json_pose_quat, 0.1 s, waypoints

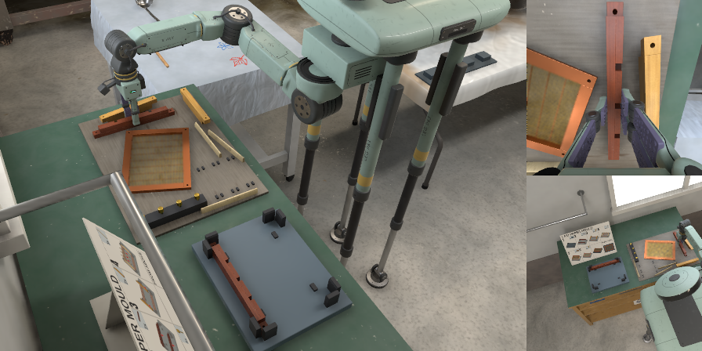R 667 -329 39, 0 0 -100, 1 -100 0, 19. Base. Camera 963 899 990, -38 -60 -70, -86 50 4
{"arm": {"position": [0.667, -0.329, 0.039], "rotation": [0.001, -1.000, -0.004, 0.002], "gripper": 0.019}, "base": [0.000, 0.000, 0.000]}

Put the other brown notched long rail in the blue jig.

{"arm": {"position": [0.663, -0.315, 0.109], "gripper": 0.000}}
